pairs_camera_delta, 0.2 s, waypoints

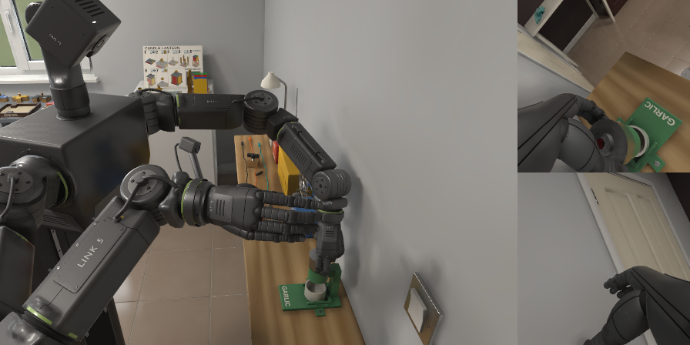R 50 41 510, 91 6 40, 40 10 -91, 81, tips 13 -10 103, 18 89 104, 3 90 105, -11 90 102, -24 88 86. L 153 216 934, 2 66 75, 5 -75 66, 53, tips 14 -4 105, 20 -69 105, 5 -69 105, -8 -35 47, -18 -35 43. Base. Camera 791, 1 -87 -50

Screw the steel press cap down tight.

R: position x=+1 y=+0 z=+0 | L: position x=-2 y=+0 z=+1 rotation rx=-0.3 ry=+31.7 rz=+19.0 grip=-15 thumb thumb_x=-2 thumb_y=-17 thumb_z=-1 index index_x=-2 index_y=+9 index_z=-1 middle middle_x=+0 middle_y=+10 middle_z=-2 ring ring_x=+0 ring_y=+1 ring_z=+0 little little_x=+0 little_y=+0 little_z=+0 | base forward=+0 left=+0 turn_left=+0.0
